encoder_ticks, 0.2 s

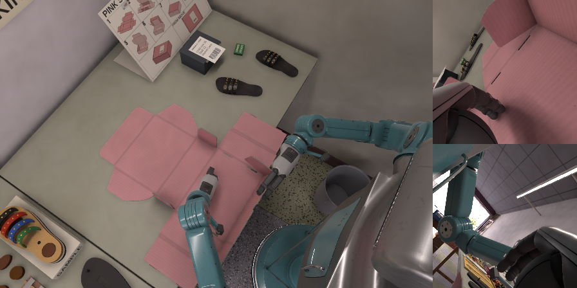R joints 6 35 -19 128 99 -51 -60, 327 -42 946, 11 73 -68, 9 67 74, 39, tips 15 20 124, 21 74 125, 4 73 125. L joints 39 15 -40 94 47 -70 -44, 500 26 814, 24 1 -97, -16 99 -3, 96, tips 15 13 123, 21 -105 124, 4 -107 125. Torso joints 286. Base. Camera 318 219 1818, 22 -32 -92, -85 -53 -1
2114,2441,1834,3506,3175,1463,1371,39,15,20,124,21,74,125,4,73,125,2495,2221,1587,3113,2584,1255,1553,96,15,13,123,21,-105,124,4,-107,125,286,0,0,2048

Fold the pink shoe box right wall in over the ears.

2191,2426,1843,3410,3226,1419,1342,57,15,9,124,21,85,125,4,85,125,2509,2231,1595,3154,2585,1210,1593,78,16,-1,125,21,-89,125,4,-96,125,285,0,0,2048
